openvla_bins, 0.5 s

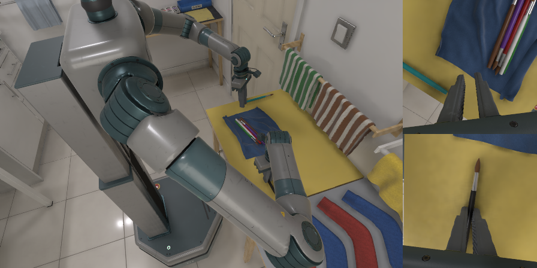R 280 188 939, 10 63 77, 95 -29 12, 9. L 217 -159 1157, 18 69 70, -51 68 -54, 19. Base. Camera 1641, -9 -63 -77

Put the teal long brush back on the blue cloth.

128 128 128 128 128 128 13 140 108 143 127 81 88 47 128 128 128
